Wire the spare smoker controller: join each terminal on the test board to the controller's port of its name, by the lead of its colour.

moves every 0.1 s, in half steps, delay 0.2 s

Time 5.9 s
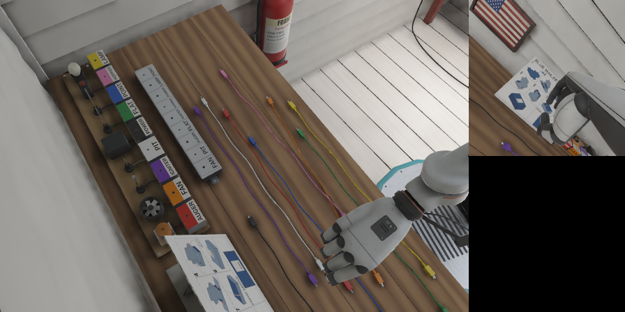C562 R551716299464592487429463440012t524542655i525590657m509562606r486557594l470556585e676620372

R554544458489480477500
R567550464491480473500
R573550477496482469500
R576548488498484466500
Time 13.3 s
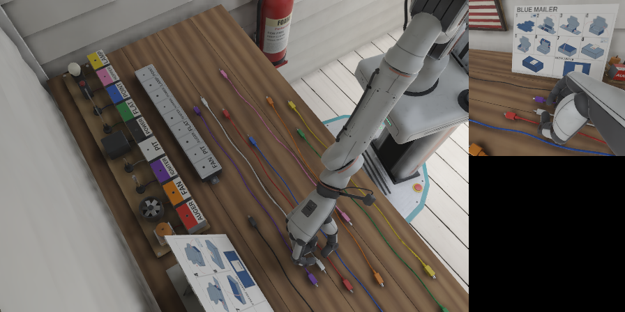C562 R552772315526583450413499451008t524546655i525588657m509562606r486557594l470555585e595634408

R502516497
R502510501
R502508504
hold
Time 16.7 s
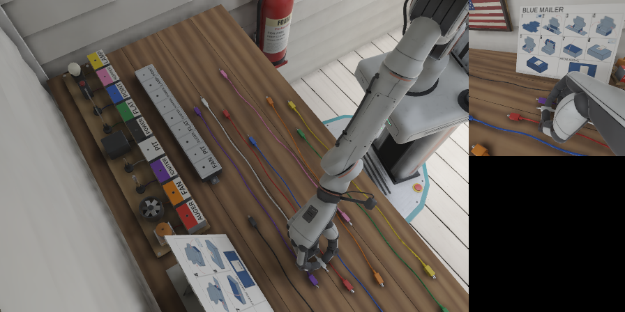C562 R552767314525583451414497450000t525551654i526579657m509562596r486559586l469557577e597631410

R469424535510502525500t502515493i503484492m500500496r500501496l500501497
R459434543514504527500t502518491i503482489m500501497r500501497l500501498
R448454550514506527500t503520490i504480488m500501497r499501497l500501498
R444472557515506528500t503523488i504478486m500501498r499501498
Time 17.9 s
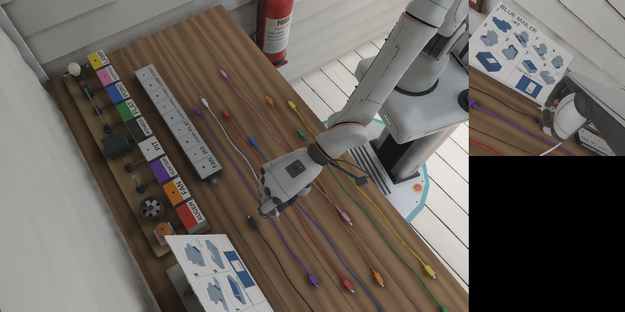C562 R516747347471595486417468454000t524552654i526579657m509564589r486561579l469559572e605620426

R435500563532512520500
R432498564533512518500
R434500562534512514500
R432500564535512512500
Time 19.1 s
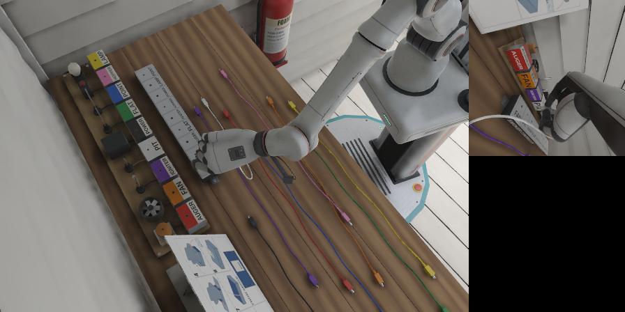C562 R471747391453566558415484449000t524552654i526579657m509564589r486561579l469559572e585634419

R478540524515500502500
R492538514
R500528504
R502514501t504523488i505478486m500501499l500501499
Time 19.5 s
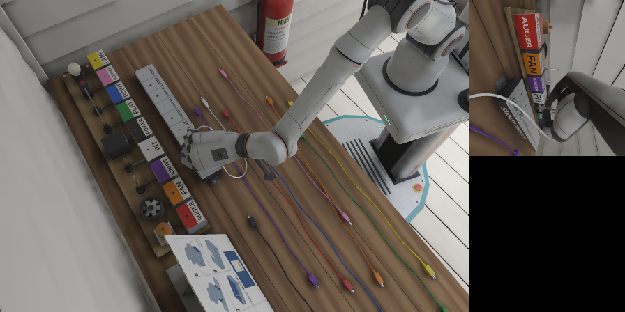C562 R464755399454557568415492449000t524552654i526579657m509564589r486561579l469559572e578641416

R502504501t503518491i504481489m500501497r500502498l500501498
Rt502514493i503485492r500502497l500501498
Rt502513494i503487493m500500499r500501499l500500499
Rm500500501l501500501
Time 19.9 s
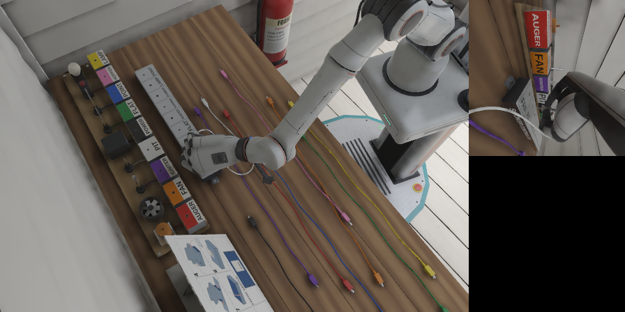C562 R464757399453557568415491448000t524552654i526579657m509565587r486562578l468560571e577643415

hold
hold
R498506499502500501500m500499501r499499501l501499501
R497514498503500502500
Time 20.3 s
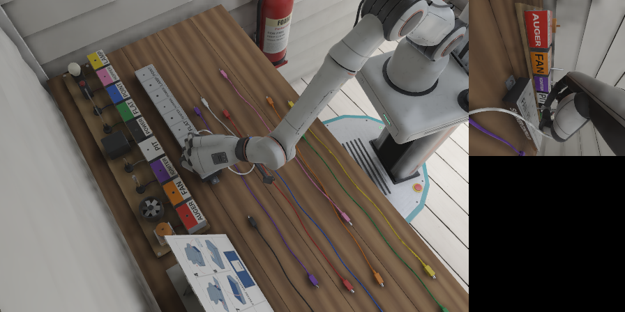C562 R464758399453557568415491448000t524552654i527579657m509565588r486562578l469560571e577643415

R498520499
R500516500501498503500
R501512503
Rt502515493i502484491
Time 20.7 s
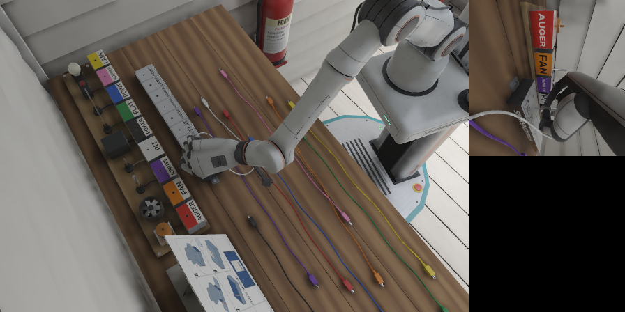C562 R463761398453555569415492448000t524552654i527579657m509564588r485561579l469559572e575646413

R502504504500500500500t503517491i502482489
Rt503520490i502480488
Rt503522488i501478485
Rt504525487i502476484
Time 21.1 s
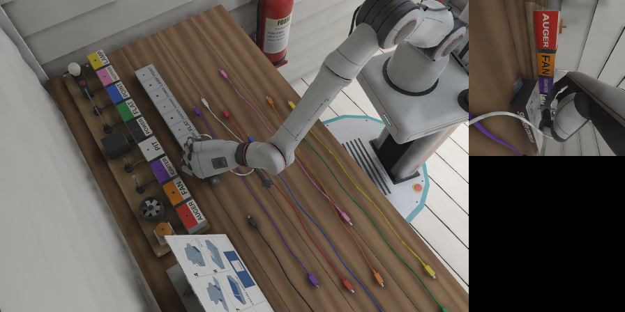C562 R463762398452554569415491448000t524552654i529579657m509564588r485561579l469559572e574646413

Rt504526486i503474483
R501502503
hold
R502504504
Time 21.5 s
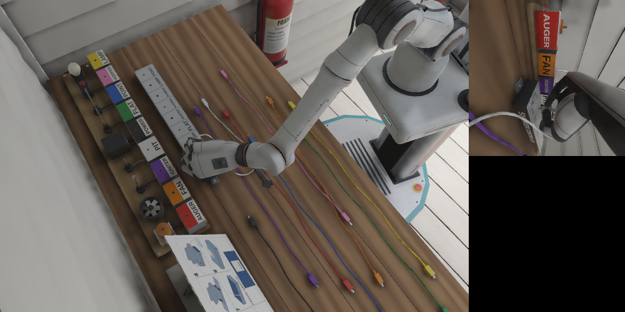C562 R463762398452555568415491448000t523552654i526579658m509564588r485561579l469559572e574647413

R502506504
hold
hold
hold
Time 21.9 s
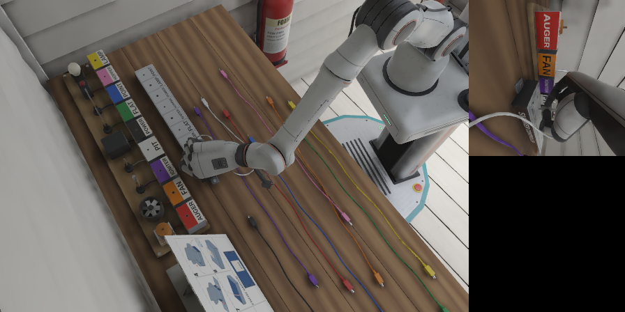C562 R463763398452555568415491448000t523552654i527579658m509564588r485561579l469559572e574647413

R501506503
R501510503
R501512503498500499500
R501514503
R501514503
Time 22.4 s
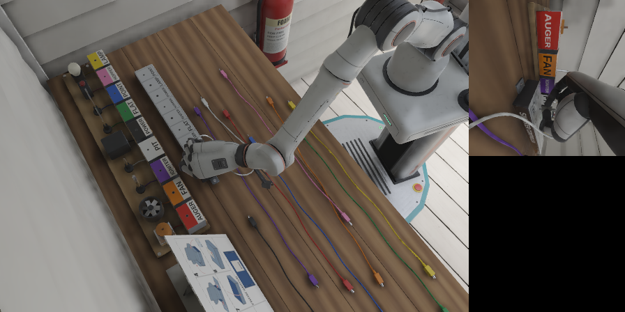C562 R463763398452555568415491448000t522552654i527579658m509564588r485561579l469559572e574647413

hold
hold
hold
R501508503
R501504503t507520490i504480487m500499504r500499502l501499502
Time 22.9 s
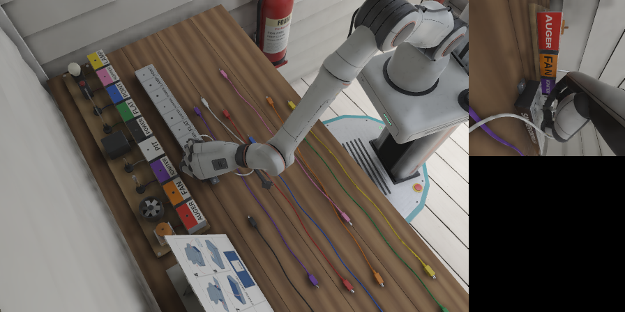C562 R463764398452555568415490448000t520553654i527579658m509564588r485561579l469559572e574648413

R502502501t505506496i501495494m500499508r501495505l501499505
R501500503t504495500i499506499m500496512r501497512l502496508
R500496507501500498500t504493501i499508500m499499512r500498507l501498506
R499492509502500497500t503493502i498509501r500500504
R498488511t501496501i499504500m500502504r500500503l500500502
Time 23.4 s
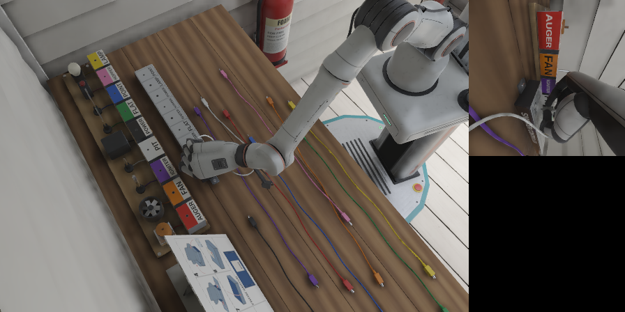C562 R463764398452556568415492447005t524547654i525586657m509561603r486557589l470556580e574647413

R498488511501500498500t500499500m500501502r500500503l500500502
R499492509i500499500r500500503l500500502
R500496504t500501500r500500502l501500503
Rl501500502
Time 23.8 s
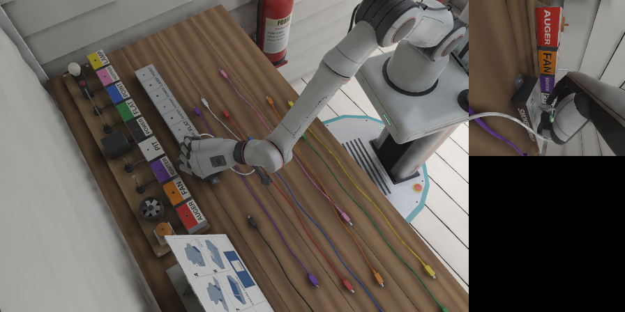C562 R462762400453556569415493447009t525545655i525588657m509562605r486557592l469556582e574646414

Rl501500502
Rt500502500i501497500
Rt500505500i501495500
Ri501494500
Ri500494500
Rt499502500i500494500
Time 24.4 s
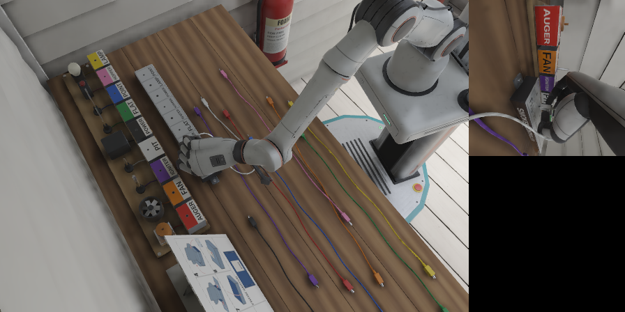C562 R462762400453556569415493447003t525549655i526585657m509562605r486557594l470556585e574646414

Rt500503500i500500499
Rt500504498i501494497l500500499
Rt502514493i503484492m500500496r500501497l500500497
Rt503522487i505476486r500500496l501500496
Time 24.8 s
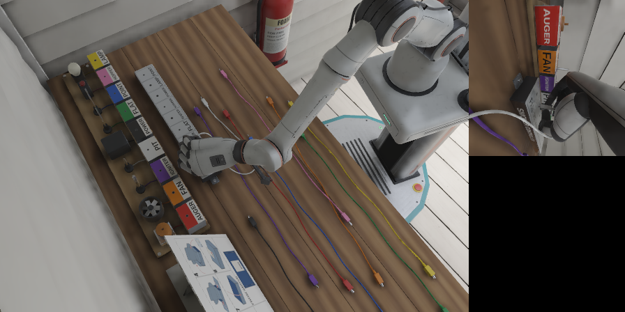C562 R462762400453556569415493447000t525552655i526582657m509562605r486557594l470556584e574646414

Rt503525486i505475484m500500495r500500496l501501496
Rm500500495r500500496l501501496
Rr499500496l501501497
Rm500500496r499501496l500501497
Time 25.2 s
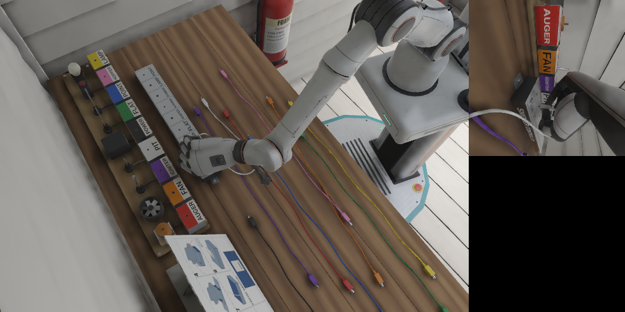C562 R462762400453555569415493447000t525553654i526579656m509562599r486557589l470557579e574646414

Rm500500496r500501496l500501497
hold
Rm500500496r500501496l500501497
R503504502m500500496l500501497
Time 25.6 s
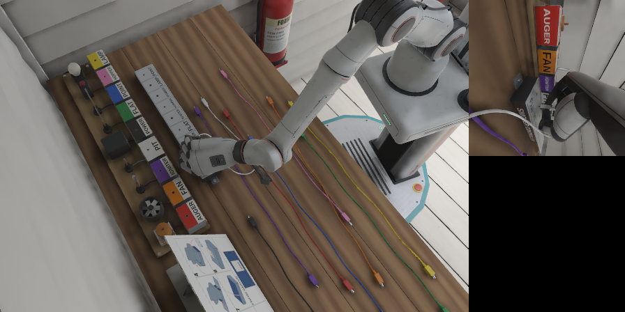C562 R462762400453555569415493448000t525553654i527579656m509562594r486558584l470558576e574646414

R503508502496500502500
R502514504495500504500m500502498r499502498
R504518505498500503500
R504522505498500503500
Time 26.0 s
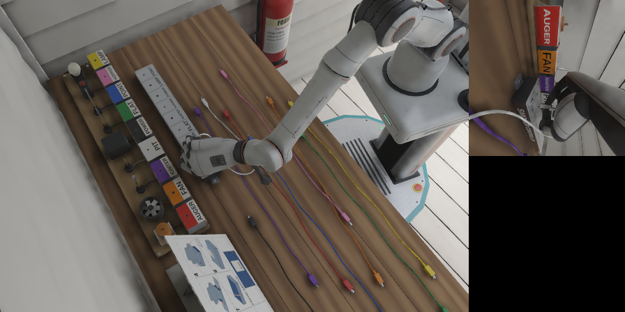C562 R462763400452556568415490448000t523553654i527579656m509563590r486559581l469559573e574646414

R506524506498500503500
R506528506498500503500
R506526506
R506524506500500500500
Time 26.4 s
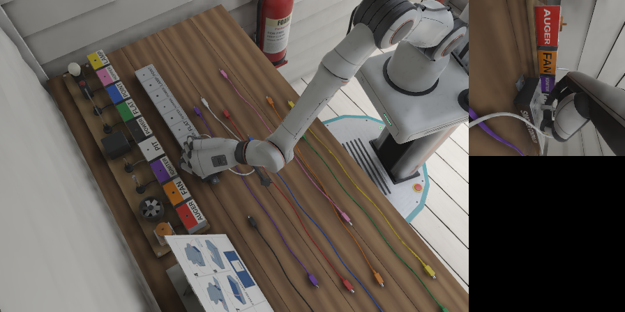C562 R462764400450555566416487448000t521553654i527579655m509564589r486560580l469559573e573648414

hold
R504522505
hold
R504520505
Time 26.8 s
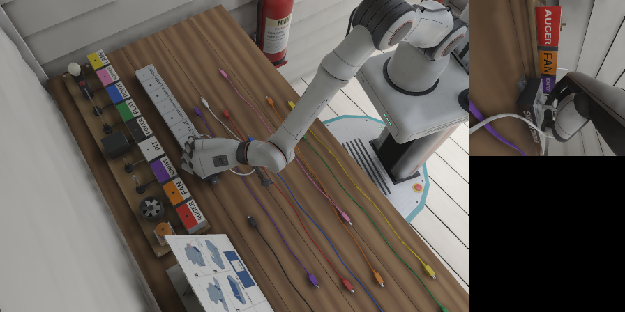C562 R462765400449556566416485448000t519553653i527579655m509564589r486560580l469559573e573648413

R504514505
R504506505
R504498505
R504492505
R504492505
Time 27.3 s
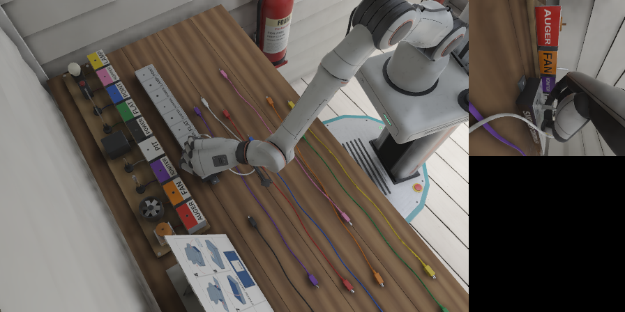C562 R462764400450556566416486448000t521553654i527579656m509564589r486560580l469559573e573647414

hold
hold
R503496502
R503498502
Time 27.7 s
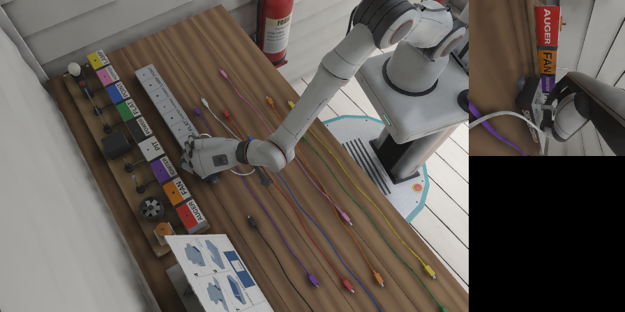C562 R462764400450556566416486448000t522553654i527579656m509564589r486560580l469559573e573647414

R503502502499500502500
R502504504
R502506504
R502508504
R502510504
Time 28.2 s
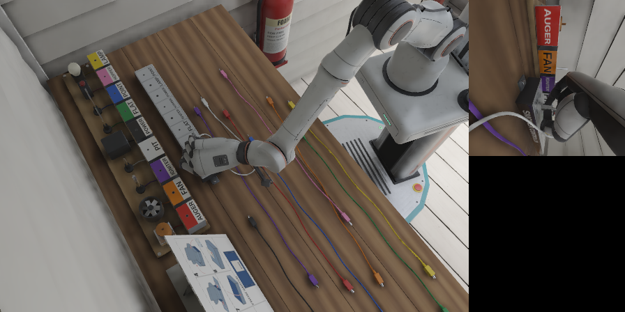C562 R462764400449555566416485448000t521553653i527579656m509564589r486560580l469559573e573647414

R502512504
R504514505500500500500
R504516505
R504518505
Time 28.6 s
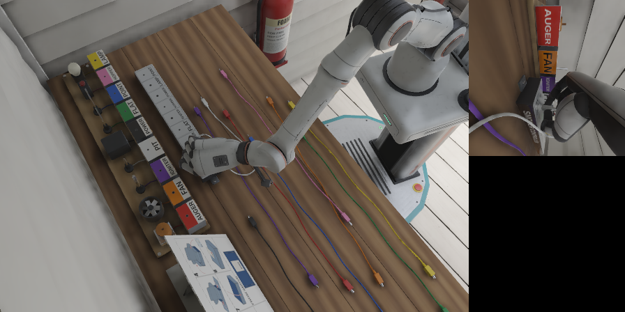C562 R462765400449555566416485448000t520553653i527579656m509564589r486560580l469559573e573648413

R504520505
R504522505
R504524505
R504526505
R504526505
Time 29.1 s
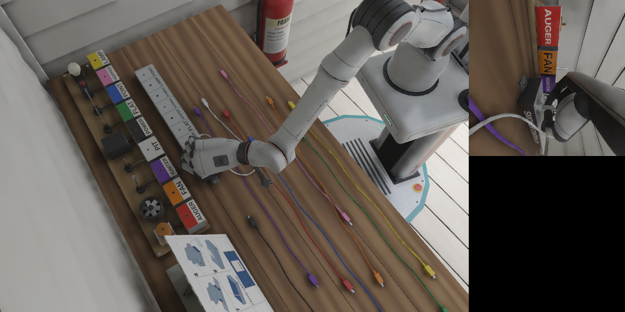C562 R462765400449555565416484448000t519554653i527579656m509564589r486560580l469559573e573648413

R504526505
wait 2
R502526504503500495500
R501528503505500491500
R501528503506500490500
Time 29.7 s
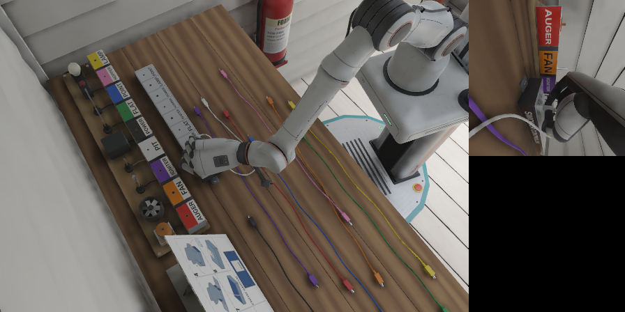C562 R462765400449556565416485448000t518553653i527579656m509564589r486560580l469559573e573648413

R501526503504500490500
R503526507497502498500
R505526508491502506500
R508526510493500512500
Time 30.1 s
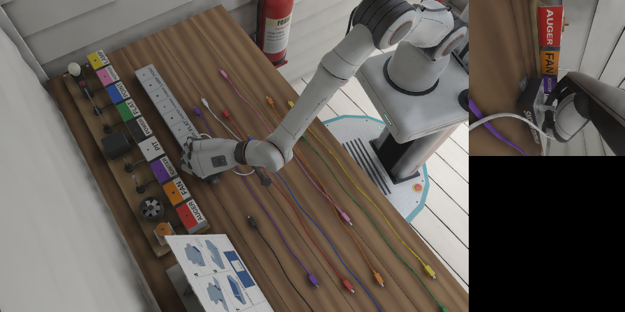C562 R462766400450558565416486448000t517553652i527578655m509564589r486560580l469559573e573648414

R509526508496500514500
R510526506501502510500
R509526505507502504500
R505526503512500496500
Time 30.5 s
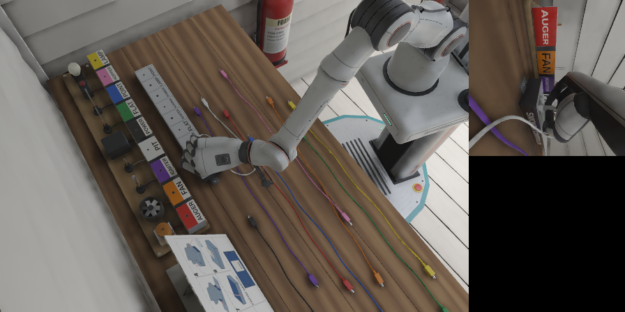C562 R462766400445555563417476449000t517554652i527579656m509564589r486560580l469559573e572649413

R503526502513500490500
R504524505506500490500
R504524505500500493500
R503524507499500494500
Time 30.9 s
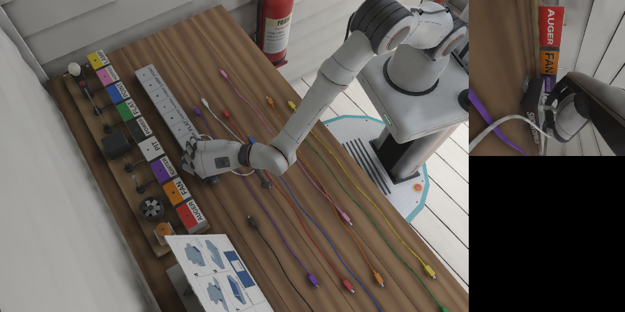C562 R462766400448554566416483448000t517554652i527579655m509564589r486560580l469559573e572650412

hold
hold
R504516505
R504508505
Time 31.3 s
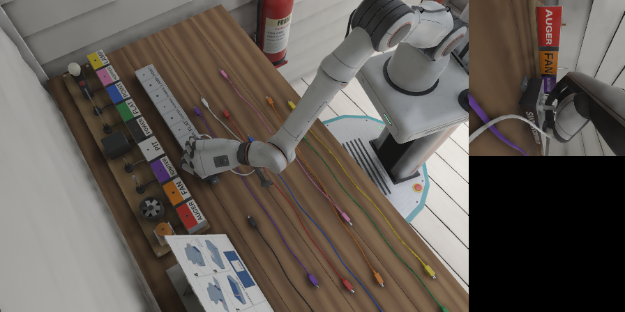C562 R462766400448556565416483448000t517554652i527579655m509564589r486560580l469559573e572649413

R504498505
R504492505
hold
R504494505
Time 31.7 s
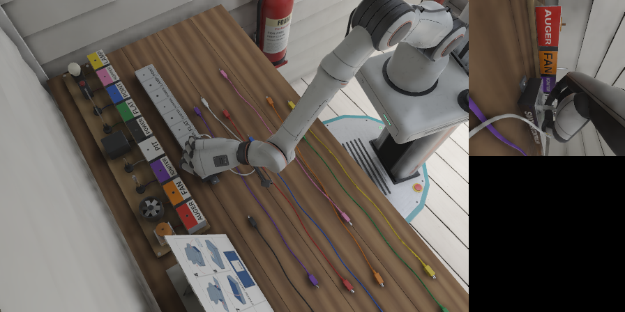C562 R462765400449556565416484448000t519553653i527579656m509564589r486560580l469559573e573648414

hold
hold
R503498502
R503502502
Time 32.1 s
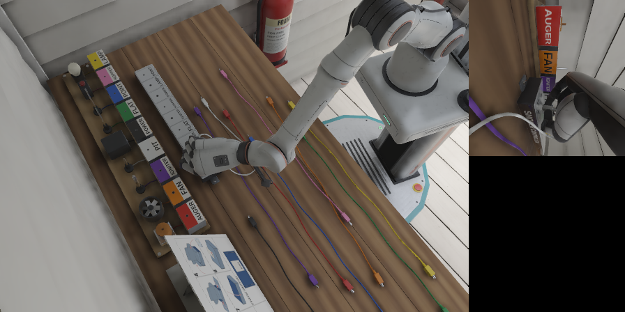C562 R462765400449555566416484448000t520553653i527579656m509564589r486560580l469559573e573648413

R502506504
R502508504
hold
R504508505
hold
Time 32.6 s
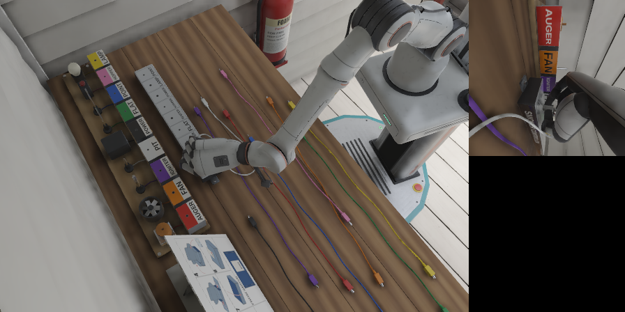C562 R462765400449555566416484448000t519554653i527579656m509564589r486560580l469559573e573648413

hold
R504506505t509521489i504478487m500500501r500501500
R502504504t507510496i501490494m500498506r500498503l501498505
R503502502t506497500i499503499m500498512r500498509
R503500502t505493502i499508501m500499512r500497512l501497510
R501494503503500495500t505492502i499509501m500500508
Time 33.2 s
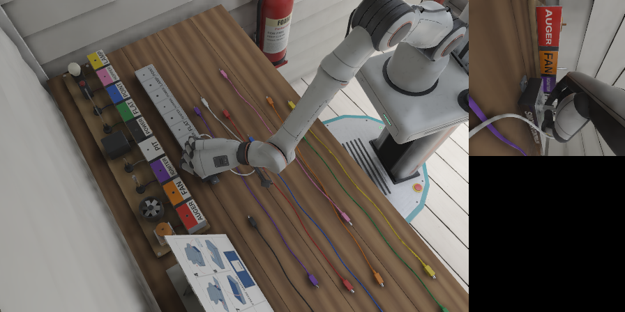C562 R462765400449556566416484448000t522551653i526581656m509562598r486558586l469557577e573648413

R499484502505500491500t503493502i499507501r500500505l501499506
R499482502506500490500t502496501i500502500m500500503
R501484503505500491500t499500500i500499500r500500501l500500501
R501488503503500495500
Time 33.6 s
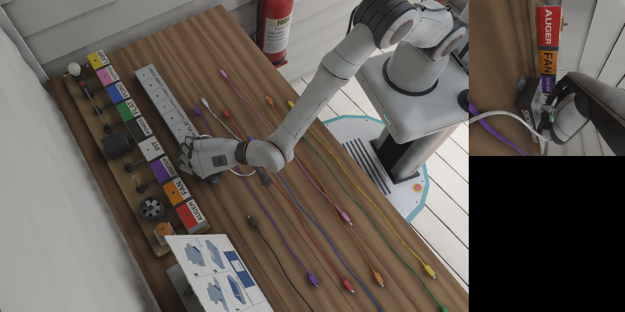C562 R462763400452556568415491447010t526544655i525589657m509562604r486557593l470555585e574646414

Rt499502500
hold
hold
Rt500505500i501495500
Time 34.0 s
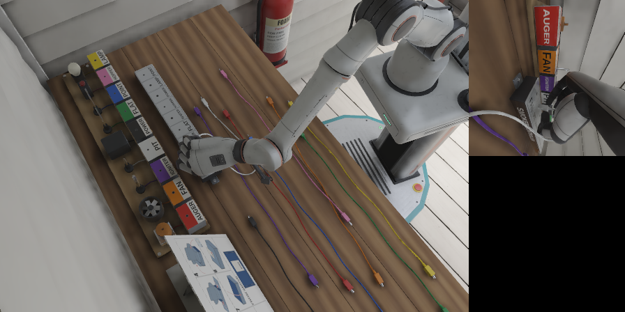C562 R462762400453556568415494447008t524546655i525588657m509562605r486557594l469555585e574645415

hold
Ri500495500
Rt500503500i500495500
Rt500498499i500495500
Rt500499499i500499499
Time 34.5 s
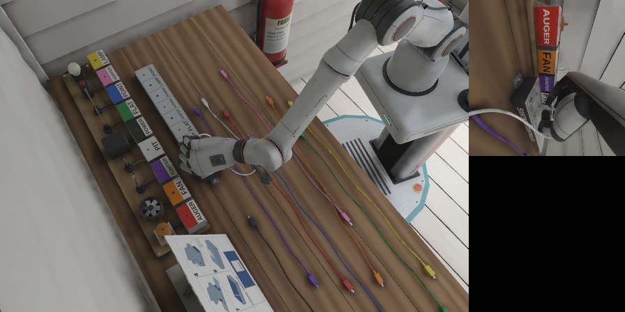C562 R462762400453556568415494447001t524550655i526583657m509562605r486557594l469555585e574645415

Rt501510495i502490494m500500498r500500498l501501498
Rt503520491i504482489m500499495r500500496l501501496
Rt503526486i505476484r500500496
Ri504476485m500500495r500500496l501501496
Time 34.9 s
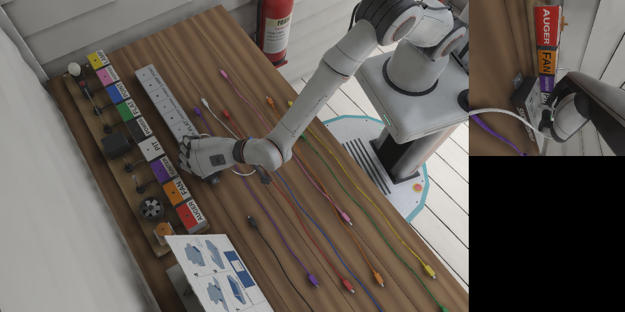C562 R462762400453556568415494447000t525552654i527579656m509561602r486557591l470556582e574645415

Rt503524487m500500495r500500496l501501496
Rr500501496
Rm500500496r500501496l500501497
Ri504476485m500500496r500501496l500501497
